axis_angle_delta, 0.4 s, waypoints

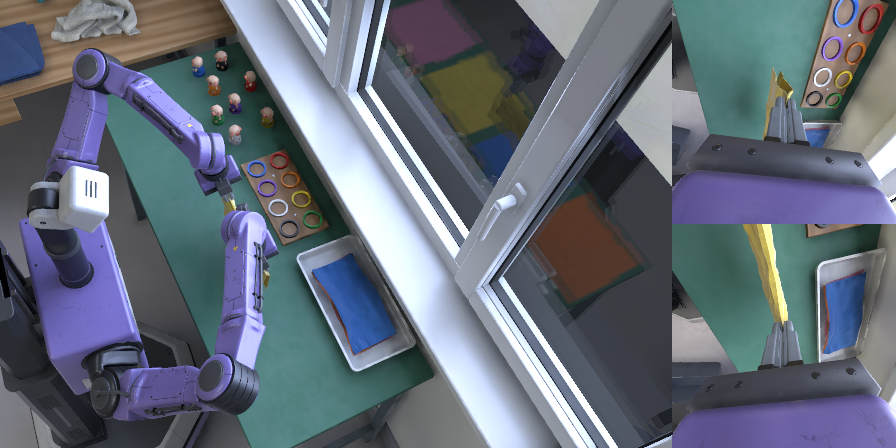R 436 -52 924, 21 2 -98, 97 6 21, 2. L 421 159 927, 20 1 -98, 98 7 20, 2. Base. Camera 167 -734 2410, 28 42 -86, 92 -38 11

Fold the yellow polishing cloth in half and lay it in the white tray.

right position: 0.7 -2.5 0.0; rotation: -0.15 -0.99 -0.05 1.9; gripper: 0.0
left position: 0.8 -2.5 0.0; rotation: 0.03 -1.00 0.00 2.4; gripper: 0.1
base: 0.0 0.0 0.0
